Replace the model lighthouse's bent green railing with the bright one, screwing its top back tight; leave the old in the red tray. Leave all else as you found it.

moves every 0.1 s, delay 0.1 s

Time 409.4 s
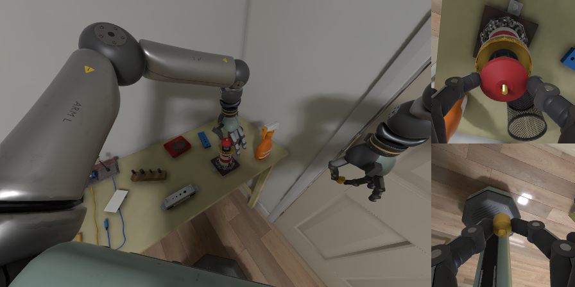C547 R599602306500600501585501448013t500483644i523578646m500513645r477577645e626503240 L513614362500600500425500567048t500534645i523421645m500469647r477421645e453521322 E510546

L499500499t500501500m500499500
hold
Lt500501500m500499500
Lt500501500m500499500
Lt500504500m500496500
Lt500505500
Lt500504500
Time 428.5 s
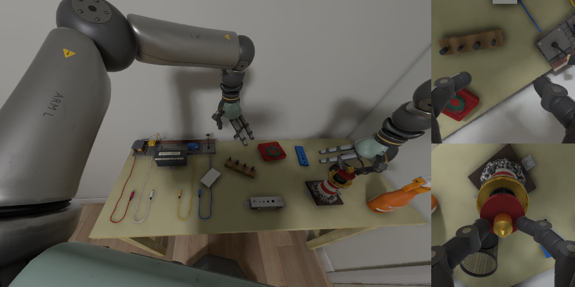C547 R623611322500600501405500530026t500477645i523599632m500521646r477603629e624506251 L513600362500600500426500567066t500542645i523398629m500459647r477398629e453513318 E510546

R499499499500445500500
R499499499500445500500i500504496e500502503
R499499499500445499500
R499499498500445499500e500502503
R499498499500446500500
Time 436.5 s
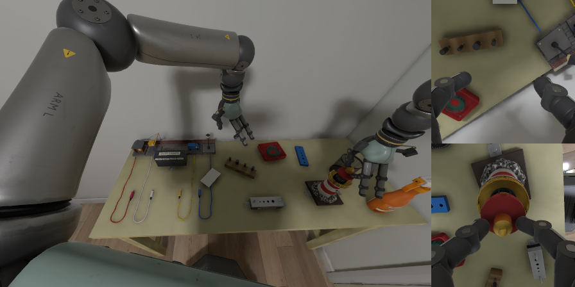C547 R623611322500600501506501400027t500476645i523603629m500521647r477603629e624506251 L513600362500600500426500567066t500542645i523398629m500459647r477398629e453513318 E510546

R499498499500445499500e499501503
R499498499500445500500e499500503
R499499499500446500500e499501503
R499499499500445500500e498501504
R498499499500445500500e499502504
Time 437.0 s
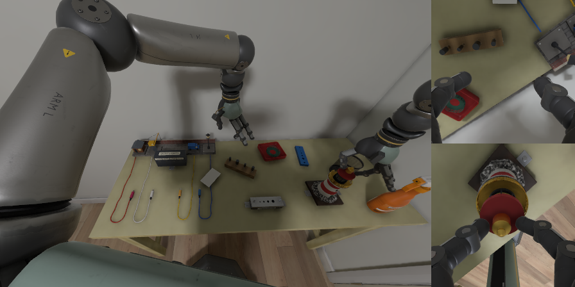C547 R623611322500600501589500454027t500476645i523603629m500521647r477603629e623505251 L513599362501600500426500567066t500542645i523398629m500459647r477398629e453513317 E510546

R498498500500447500500t500503500m500497500
R499499499500448500500t500506500m500495500
R499498499500460500500t500510500m500495500e493494505
R498499499500479500500t500505500m500495500
Rt500499500m500495500
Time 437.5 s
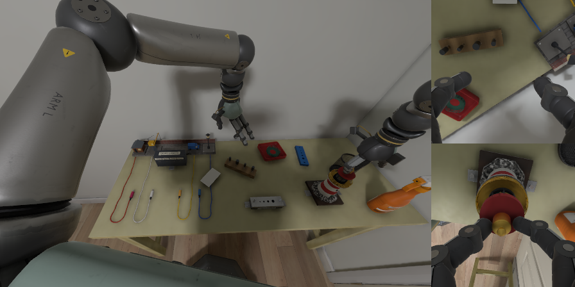C547 R623611322500600501593500538017t500482645i523603629m500517647r477603629e621503252 L513599362501600500426500567066t500542645i523398629m500459647r477398629e453512317 E510546

Rt500504498m500493497
Rt500515494i500497502m500480491r500497502
Rt500524489i500494505m500469482r500494505
R498498499500503500500t500526487i500494505m500466480r500494505
R499498499500519500500i500494505r500494505
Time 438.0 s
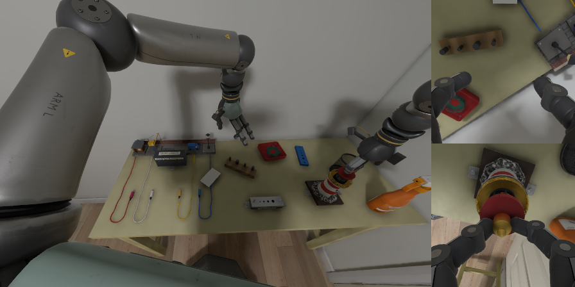C547 R623611322500600501592500539013t500483645i523598633m500514646r477599632e621503252 L513599362500600500426500567066t500542645i523398629m500459647r477398629e453512317 E510546

R499498499501538500500i500494505r500494505
R499498498501549499500i500493505r500493505
R499498499500553500500i500494504r500493505
R499498499500555500500e509513502
R499497499500555500500i500496502r500496502
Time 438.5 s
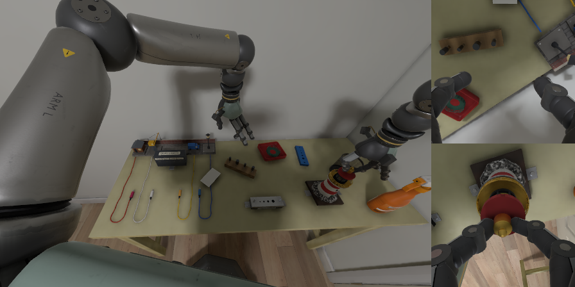C547 R623611322500600501596500473013t500483644i523590639m500514646r477590639e624506251 L513599362500600500426500567066t500542645i523398629m500459647r477398629e453512317 E510546

R499497499500555500500t500524488i500496502r500499501
R499497499500554500500i500496502r500499501
R499497499500554500500i500495503r500498501
R499497499501554500500i500495502r500500499e506512501
R499497499501555500500
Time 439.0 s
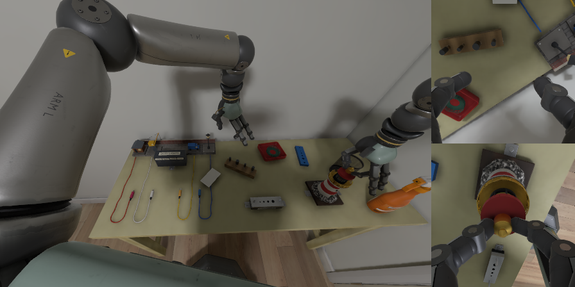C547 R623611322500600500517501401013t500484644i523583643m500514646r477585643e629514250 L513600362501600500426500567066t500542645i523398629m500459647r477398629e453513317 E510546

R499497499500555500500
R499497499500555500500i500497501
R498497499500555500500e499500503
R498497499500555500500
R499497499500556499500e497498504
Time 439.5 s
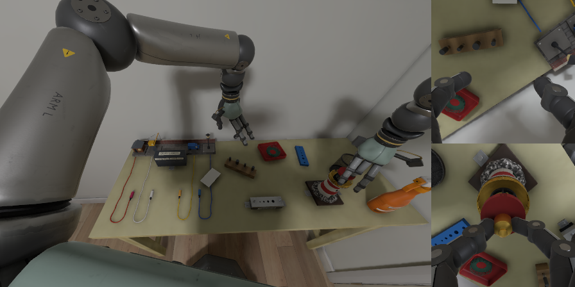C547 R623611322500600501425500434013t500484644i523578645m500514646r477583644e630516250 L513599362500600500426500567066t500542645i523398629m500459647r477398629e453512317 E510546

R499497499500555499500
R498497499500555500500
R499497499501554500500e498497503
R499497499501555500500
R498497499500554500500e498499504
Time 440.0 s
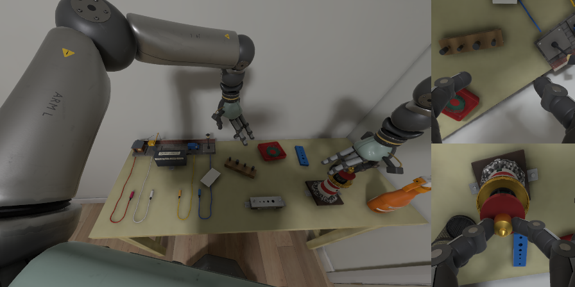C547 R623611322500600501405500531013t500484644i523578645m500514646r477583644e630516250 L513600362500600500426500567066t500542645i523398629m500459647r477398629e453513317 E510546

R499497499500555500500e497498504
R499497500500555499500
R499497500500554499500e498499504
R499497500501554500500
R499497500501555500500e499501502
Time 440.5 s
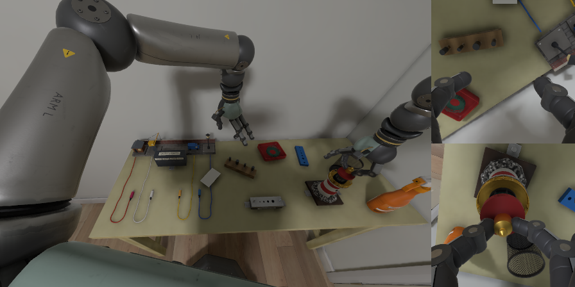C547 R623611322500600501477499597013t500484644i523578645m500514646r477583644e631516250 L513600362501600500426500567066t500542645i523398629m500459647r477398629e453513318 E510546

R499497500500555500500e497497503
R499497500500555500500
R499497500500554500500
R499497499500548500500
R499497499500530500500
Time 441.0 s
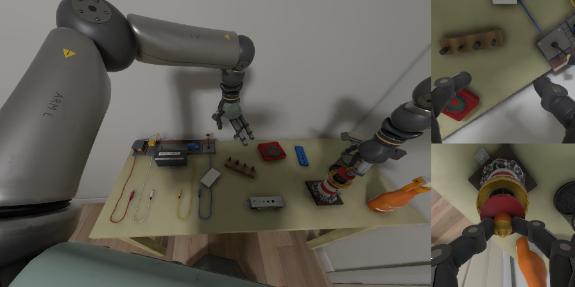C547 R623611322500600501570500572013t500484644i523578645m500514646r477583644e631518250 L513600362500600500426500567066t500542645i523398629m500459647r477398629e453513318 E510546

R499497500500512500500
R499497500
R498499499500498500500
R498499499500498500500
hold
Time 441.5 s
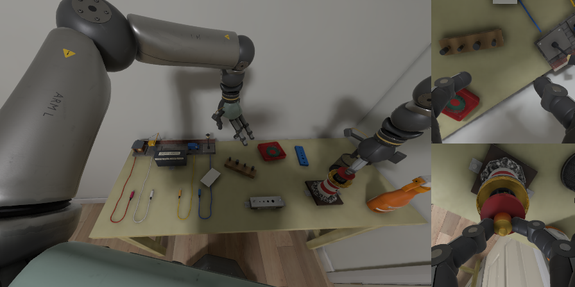C547 R623611322500600500581500559013t500484644i523578645m500514646r477583644e631518250 L513600362500600500426500567066t500542645i523398629m500459647r477398629e453513318 E510546

hold
hold
R498498499500498500500t500514495m500479491r500503498
R498498499500496500500t500501500m500498500r500501500
R498498499500495500500t500499500m500501500
R499499499500493500500
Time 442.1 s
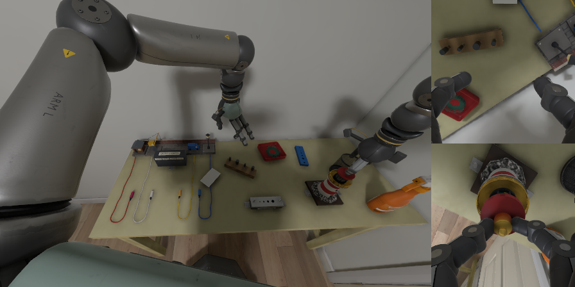C547 R623611322500600501579500562016t500482645i523578645m500516647r477583644e631518250 L513600362500600500426500567066t500542645i523398629m500459647r477398629e453513318 E510546

R499499499500481500500t500500499m500500499
R499499499500468500500t500499499r500499501
R498498499500461500500t500496500i500506497m500505500r500504497
R498498499500459500500t500495500m500505500
R499498499500457500500t500497500i500506497r500505497
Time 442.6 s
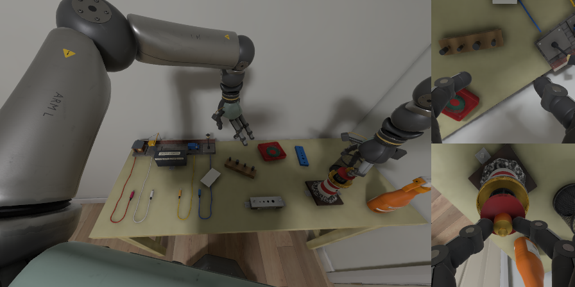C547 R623611322500600501539499592022t500479645i523580644m500519646r477583643e630515250 L513600362500600500426500567066t500542645i523398629m500459647r477398629e453513318 E510546

R499498499500457500500t500502500i500521486m500498500r500519485
R499498499500459500500t500504500m500495500
R498498499500463500500t500504500
R498498499500478500500t500504500m500496500
R499499499500492500500t500504500m500496500
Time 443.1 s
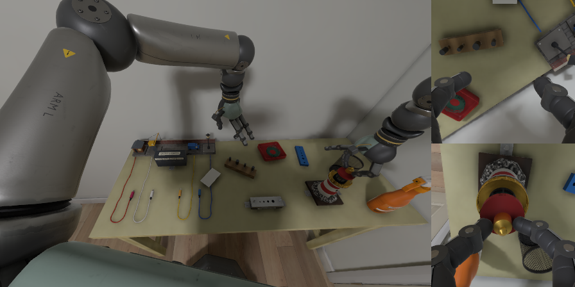C547 R623611322500600500472499596019t500480645i523601631m500517646r477597634e628512251 L513600362500600500426500567066t500542645i523398629m500459647r477398629e453513318 E510546

R499499499t500499500m500495500
Rt500508497i500498502m500487495r500504497
Rt500518492i500496504m500474486r500501499
Rt500527486i500494505m500462476r500497502
R499499499500502500500t500529484i500494505m500460473r500494505
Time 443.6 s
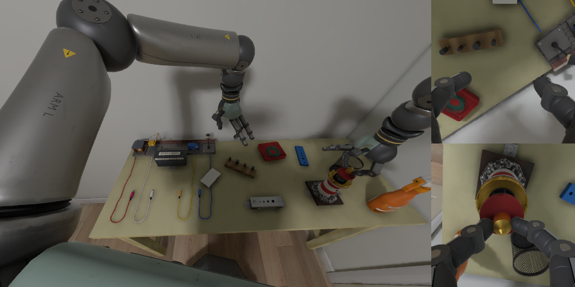C547 R623611322500600500465499594014t500483644i523600631m500514646r477599633e627511251 L513600362500600500426500567066t500542645i523398629m500459647r477398629e453513317 E510546

R499499499500504500500t500530484i500494505m500459472r500494505
R499498499500506499500i500493505r500493505
R499498499500511499500i500493505m500458471
R499498499500516500500
R499498499501516500500i500495503r500496502
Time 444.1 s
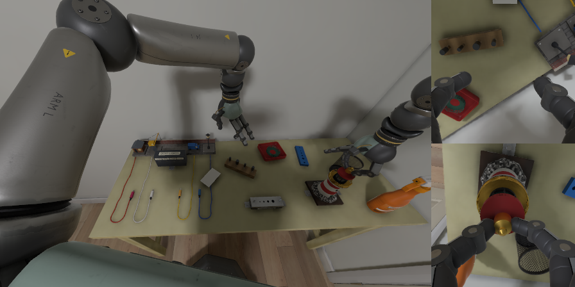C547 R623611322500600500478500597012t500484644i523590639m500514646r477589640e628512251 L513600362500600500426500567066t500542645i523398629m500459647r477398629e453513317 E510546

R499498499501512500500r500495503
R499498499500509500500
R499498499500509500500i500496502r500495502
R499498499500509500500
R499498499500509500500
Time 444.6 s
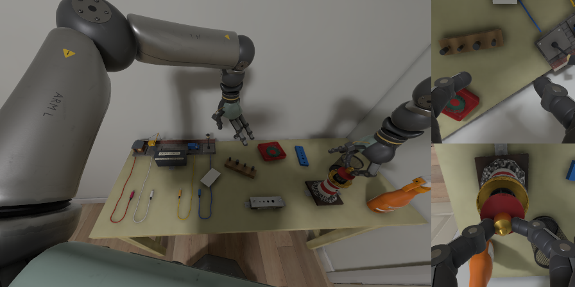C547 R623611322500600500497499600012t500484644i523585642m500514646r477584643e629513250 L513600362500600500426500567066t500542645i523398629m500459647r477398629e453513318 E510546

R499499499500509499500i500497502r500496502
R499499499500509499500
R499498499500509500500
R499499499500497500500i500500499
hold
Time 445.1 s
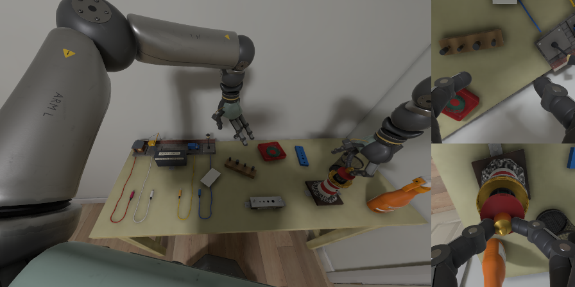C547 R623611322500600500513500599012t500484644i523581644m500514646r477578645e629513251 L513600362501600500426500567066t500542645i523398629m500459647r477398629e453513318 E510546

Ri500500499
Ri500497501
hold
R499499499500501500500t500515494i500499501m500476489
R499499499500503500500t500501500i500502499m500499500
Rt500499500m500501500
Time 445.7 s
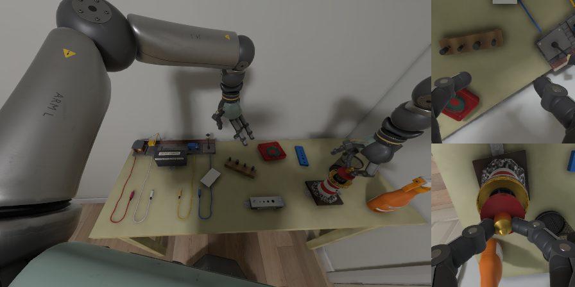C547 R623611322500600500508500600013t500483644i523579644m500514646r477578645e629513251 L513600362500600500426500567066t500542645i523398629m500459647r477398629e453513318 E510546

R499499499
R499499499500501500500t500500499
Rt500499499m500500499
R498499499t500497500m500502500
Rt500497500m500503500
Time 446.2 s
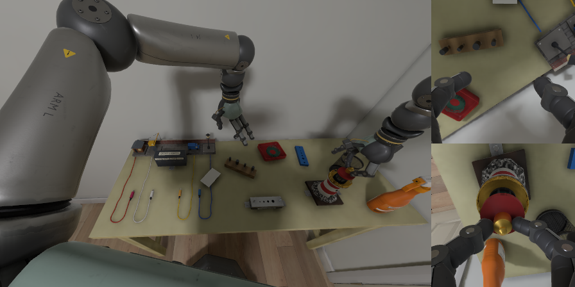C547 R623611322500600500510500599020t500480644i523581643m500517646r477578645e629513251 L513600362500600500426500567066t500542645i523398629m500459647r477398629e453513318 E510546

Rm500502500
R499498499i500509495m500503500r500510495
R499491499t500497501i500513493m500504500r500514492
R499478499t500493501i500513492m500507500r500514492
R494467494500497500500t500490501i500512492m500510500r500513491
R486461485501491500500t500488500i500509493m500511500r500511491e493480485
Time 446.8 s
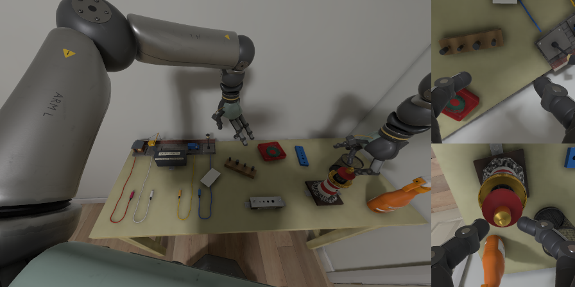C547 R622603321500600500509500600034t500473645i523596635m500525646r477594636e627510248 L513600362500600500426500567066t500542645i523398629m500459647r477398629e453513317 E510546

R478464474500486500500t500487500i500506495m500512500r500508493e492476477
R470474465500484500500i500503497m500509500r500505496e496482473
R467485462500484500500i500502498r500503498e496485473
R469495463499486500500e497490477
R474502470499488500500
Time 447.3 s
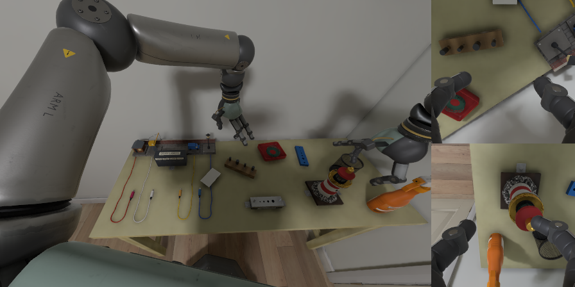C547 R608591305500600501481499598058t500461645i523602630m500537646r477603629e626501233 L513599362501600500426500567066t500542645i523398629m500459647r477398629e453513318 E510546

R483508481499492500500
R491509490500495500500
hold
hold
hold
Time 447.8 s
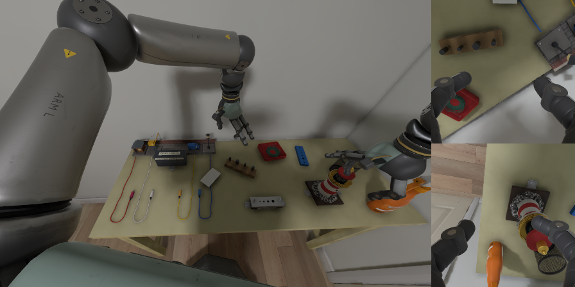C547 R603595299500600501473499596059t500461645i523602629m500538646r477602629e627502230 L513600362500600500426500567066t500542645i523398629m500459647r477398629e453513318 E510546

hold
R498499499
hold
hold
hold
